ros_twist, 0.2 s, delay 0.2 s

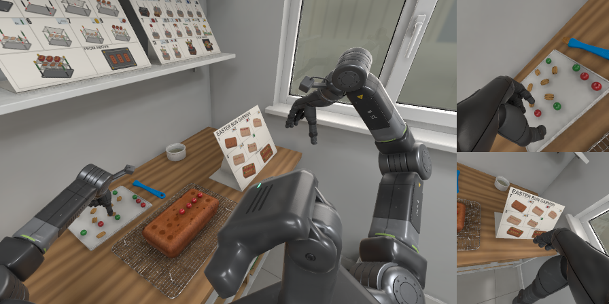R 422 -277 389, 0 0 -100, 100 0 0, 96, tips 15 -12 123, 21 106 124, 4 106 125, -13 107 122, -28 104 102. L 636 339 102, 0 0 -100, -92 -40 0, 27, tips 15 -18 124, 15 -76 126, 6 -43 74, -10 -41 65, -21 -39 59. Base. Camera -51 145 679, 79 -32 -52, -37 -93 0

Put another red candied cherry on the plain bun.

right_twist: {linear: {x: 0.001, y: 0.003, z: 0.000}, angular: {x: 0.00, y: 0.00, z: 0.00}}
right_gripper: {position: 0.096}
right_thumb: {thumb_x: 0.000, thumb_y: 0.000, thumb_z: 0.000}
right_index: {index_x: 0.000, index_y: 0.000, index_z: 0.000}
right_middle: {middle_x: 0.000, middle_y: 0.000, middle_z: 0.000}
right_ring: {ring_x: 0.000, ring_y: 0.000, ring_z: 0.000}
right_little: {little_x: 0.000, little_y: 0.000, little_z: 0.000}
left_twist: {linear: {x: 0.023, y: 0.056, z: -0.088}, angular: {x: 0.02, y: 0.01, z: -0.05}}
left_gripper: {position: 0.028}
left_thumb: {thumb_x: 0.000, thumb_y: 0.000, thumb_z: 0.000}
left_index: {index_x: 0.000, index_y: 0.000, index_z: 0.000}
left_middle: {middle_x: 0.000, middle_y: 0.000, middle_z: 0.000}
left_ring: {ring_x: 0.000, ring_y: 0.000, ring_z: 0.000}
left_little: {little_x: 0.000, little_y: 0.000, little_z: 0.000}
cmd_vel: {linear: {x: 0.000, y: 0.000}, angular: {z: 0.00}}
